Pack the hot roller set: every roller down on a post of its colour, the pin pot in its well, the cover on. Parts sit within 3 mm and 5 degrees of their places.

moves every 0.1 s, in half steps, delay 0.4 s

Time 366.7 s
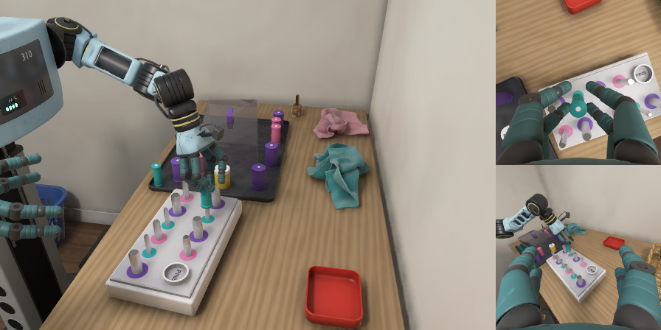C532 R424590370577526558556517419112t519434631i519566631m481566631r481434631e327622367 L480629434531593479443500418019t519518631i519483631m481481631r481519631e435600514

L498526502t500506500i500493500m500507496r500493496
Lt500509500i500491501m500503497r500497497
L498504502m500501497r500498497
Li500495500m500500498r500500498
Lm500499499r500501499
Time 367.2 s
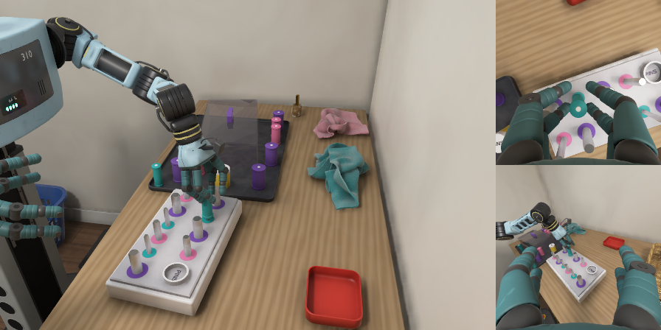C532 R424590370577526558556517419112t519434631i519566631m481566631r481434631e327622367 L480638434531593479443500418019t519518631i519483631m481481631r481518631e433604515

Lm500499500r500502500
Lm500498500r500503500
Lm500496502r500504502
Lm500495502r500505502
hold
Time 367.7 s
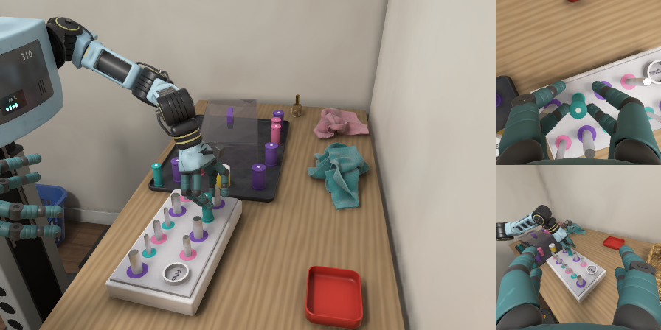C532 R424590370577526558556517419112t519434631i519566631m481566631r481434631e327622367 L480639434531593479443500418037t519527631i519474631m481479629r481520629e433604515

Lm500497501
hold
hold
L499480506e499500496
L499460510
